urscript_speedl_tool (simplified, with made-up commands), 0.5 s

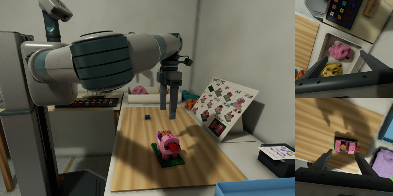R 84 230 600, 0 100 0, 25 0 -97, 90. L -126 137 1429, 0 100 0, -59 0 81, 128. Base. Camera 429, 0 28 96, 100 -2 0

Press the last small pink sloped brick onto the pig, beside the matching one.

right: speedl(in_tool([-0.004, -0.012, -0.019, 0.00, 0.00, 0.00]), a=5)
right: rq_move(76)
left: speedl(in_tool([0.000, 0.001, 0.000, 0.00, 0.00, 0.00]), a=5)
left: rq_move(0)
set_base([0.000, 0.000, 0.000])
